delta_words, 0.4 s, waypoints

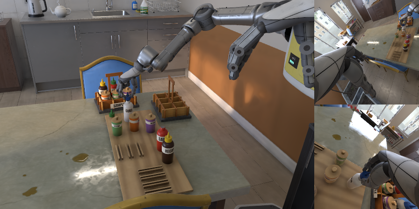R -139 608 1237, 0 100 0, -98 0 -19, 22, tips 15 32 134, 26 70 135, 7 71 135, -11 46 60. L 205 174 448, 0 100 0, 94 0 -34, 104, tips 9 10 133, 25 -112 135, 7 -113 135, -11 -113 131. Base. Camera 763, 1 47 88, 100 -1 0

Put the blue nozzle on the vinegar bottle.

R down 4 tipnear 1 tipleft 1 close 17t502533486i497482494m499484493r500500500 L near 1t500500500 B500500500
